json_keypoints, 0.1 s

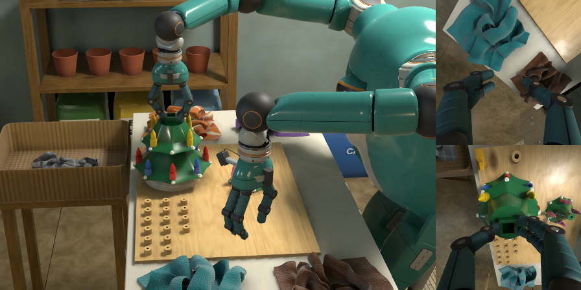R 597 -62 955, 0 1 -100, -100 2 0, 24, tips 0 -21 145, 12 20 146, -12 20 146. L 461 456 965, 1 0 -100, -75 -66 -1, 46, tips 0 32 145, 12 -32 146, -12 -31 146. Base. Camera 631 1543 1714, -9 -88 -47, -100 9 1
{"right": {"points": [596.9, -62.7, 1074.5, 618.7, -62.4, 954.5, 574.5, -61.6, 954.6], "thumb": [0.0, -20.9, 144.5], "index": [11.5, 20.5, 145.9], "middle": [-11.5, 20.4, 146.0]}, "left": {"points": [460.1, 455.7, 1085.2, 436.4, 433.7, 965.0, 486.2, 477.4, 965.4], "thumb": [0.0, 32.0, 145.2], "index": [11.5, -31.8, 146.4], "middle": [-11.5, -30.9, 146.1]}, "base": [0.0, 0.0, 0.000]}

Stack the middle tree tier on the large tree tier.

{"right": {"points": [596.7, -62.7, 1067.0, 611.3, -62.3, 947.0, 582.0, -61.8, 947.0], "thumb": [0.0, -1.1, 136.6], "index": [11.5, 5.7, 140.3], "middle": [-11.5, 5.0, 140.8]}, "left": {"points": [460.1, 455.9, 1085.2, 436.3, 433.6, 965.0, 486.2, 477.4, 965.4], "thumb": [0.0, 31.6, 145.0], "index": [11.5, -31.6, 146.4], "middle": [-11.5, -30.7, 145.9]}, "base": [-0.1, -0.1, 0.000]}
